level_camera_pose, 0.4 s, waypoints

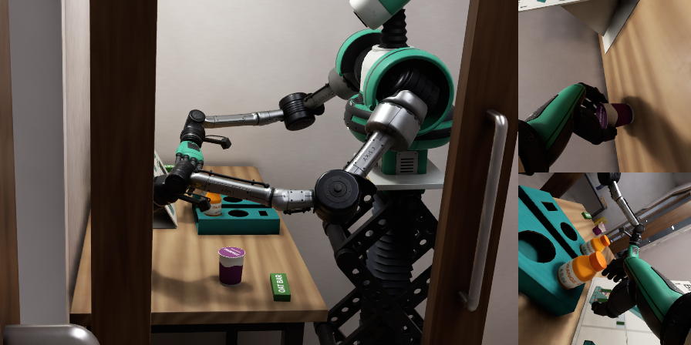R -158 624 1851, -24 89 -40, 28 -33 -90, 58, tips 15 10 124, 21 83 126, 4 83 125, -13 84 122, -27 86 109. L -272 637 1506, -47 84 -28, 52 1 -85, 50, tips 16 -14 124, 21 -79 125, 3 -79 125, -13 -74 121, -28 -75 109. Base. Camera 699, 2 29 96, 100 -6 0
R460656713476589460528467410058t500500500i500500500m500500500r500500500l500500500 L432659627453584472552501415050t500500500i500500500m500500500r500500500l500500500 B500500500

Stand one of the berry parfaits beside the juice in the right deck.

R460656713476589460528467410059 L436657628453583472552501415036t500484498i500510499m500506499r500502500l500499500
